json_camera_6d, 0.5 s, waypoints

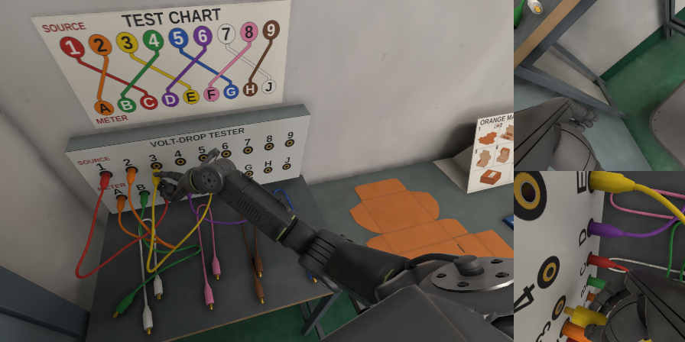R -264 20 657, -95 -30 13, -14 73 67, 13, tips 12 27 104, 20 52 105, 5 54 105, -9 36 47, -19 35 43. L -232 614 496, 9 88 46, 37 40 -84, 81, tips 13 10 103, 18 -89 104, 3 -90 105, -11 -90 102, -24 -88 86. Base. Head -26 47. Camera 1574, 0 -68 -73
{"right": {"position": [-0.264, 0.020, 0.657], "rotation": [0.294, -0.617, 0.730, -0.138, 0.728, 0.672], "gripper": 0.013, "thumb": [0.012, 0.027, 0.104], "index": [0.020, 0.052, 0.105], "middle": [0.005, 0.054, 0.105], "ring": [-0.009, 0.036, 0.047], "little": [-0.019, 0.035, 0.043]}, "left": {"position": [-0.232, 0.614, 0.496], "rotation": [0.924, -0.245, 0.293, 0.371, 0.397, -0.839], "gripper": 0.081, "thumb": [0.013, 0.010, 0.103], "index": [0.018, -0.089, 0.104], "middle": [0.003, -0.090, 0.105], "ring": [-0.011, -0.090, 0.102], "little": [-0.024, -0.088, 0.086]}, "base": [0.000, 0.000, 0.000], "head": [-0.449, 0.820]}

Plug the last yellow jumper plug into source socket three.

{"right": {"position": [-0.268, 0.009, 0.666], "rotation": [0.301, -0.615, 0.729, -0.137, 0.728, 0.671], "gripper": 0.000, "thumb": [0.015, 0.051, 0.094], "index": [0.018, 0.040, 0.100], "middle": [0.004, 0.041, 0.099], "ring": [-0.009, 0.036, 0.047], "little": [-0.018, 0.036, 0.043]}, "left": {"position": [-0.232, 0.614, 0.496], "rotation": [0.924, -0.244, 0.294, 0.372, 0.397, -0.839], "gripper": 0.081, "thumb": [0.013, 0.010, 0.103], "index": [0.018, -0.089, 0.104], "middle": [0.003, -0.090, 0.105], "ring": [-0.011, -0.090, 0.102], "little": [-0.024, -0.088, 0.086]}, "base": [0.000, 0.000, 0.000], "head": [-0.448, 0.820]}
